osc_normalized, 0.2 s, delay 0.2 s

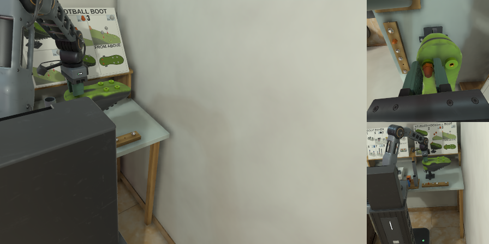R 401 -266 215, 1 0 -100, 100 9 1, 23. Base. Camera -442 12 689, 57 -60 -57, -65 -75 14

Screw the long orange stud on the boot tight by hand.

[0.000, 0.000, 0.000, 0.000, 0.000, 0.000, 0.79, 0.000, 0.000, 0.000]
